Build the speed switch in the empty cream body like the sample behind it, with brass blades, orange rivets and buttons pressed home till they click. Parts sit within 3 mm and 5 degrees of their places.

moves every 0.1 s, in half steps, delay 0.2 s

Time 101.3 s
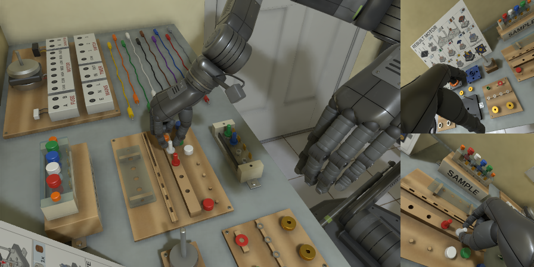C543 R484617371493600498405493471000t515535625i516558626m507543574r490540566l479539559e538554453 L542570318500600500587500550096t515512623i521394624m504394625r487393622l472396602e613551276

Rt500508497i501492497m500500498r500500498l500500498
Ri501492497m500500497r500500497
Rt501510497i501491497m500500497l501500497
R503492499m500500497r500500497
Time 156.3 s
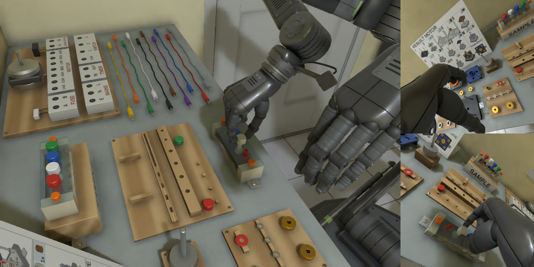C543 R520612370495600498406495465008t515530624i515561626m506545563r490543556l478542551e540555459 L541570318500600500587500550096t515512623i521394624m504394625r487393622l472396602e613551276

hold
hold
Rt501507498i501494498
Rt500502499i500498499
Rt500499500i500501500
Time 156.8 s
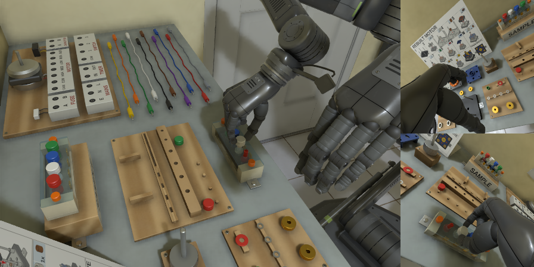C543 R520613371495600498406495465008t515530624i515561626m506545563r490543556l478542551e540555459 L542569318500600500587500550096t515512623i521394624m504394625r487393622l472396602e613551276

Rt500499500i500501500
Rt500498500i500502500
Rt500498500i499502500
Rt500495500i499507500m500500502r500499501l500499501
Rt500497500m500498504r500499502l500500503
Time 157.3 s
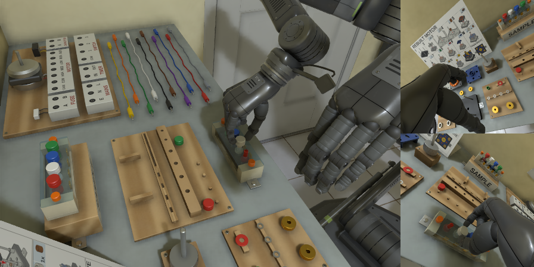C543 R520613371495600498406495465011t515528624i515563626m506545563r490543556l478542551e540555459 L542570318500600500587500550096t515512623i521394624m504394625r487393622l472396602e613551276

Ri500504500m500499507r500499505l500499504
Rm500500504r500499504l501498506
R503496499m500500503r500499506
R503486499m500500502r500499505l501500502
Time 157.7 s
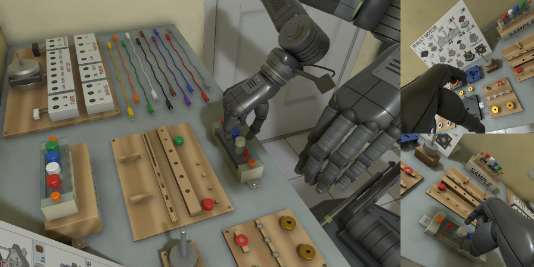C543 R520613371495600498406495465017t515524624i515569626m506543567r490542558l478541554e540555459 L542569318500600500587500550096t515512623i521394624m504394625r487393622l472396602e613551276

R505478499m500500502r500499505l500500502
R512478503502502497500m500500502r500500502
R523484509503502495500m500500502r500500501
R530494513504500493500m500500502l501499501
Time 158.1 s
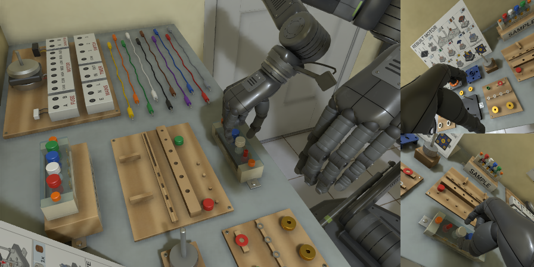C543 R520611371495600498406495465017t515524624i515569626m506543570r490540565l478540558e541555459 L541570318500600500587500550096t515512623i521394624m504394625r487393622l472396602e613551276

R530502513504500493500m500500502
R520510510m500500502
R510512503501500498500m500501502
R503514502
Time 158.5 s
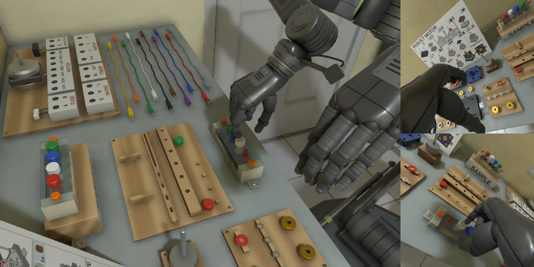C543 R525610373500600500406500466017t515524624i515569626m506543572r490540566l479539560e541554460 L542569318500600500587500550096t515512623i521394624m504394625r487393622l472396602e613551276

R503518502
R504524505
R504528505
hold
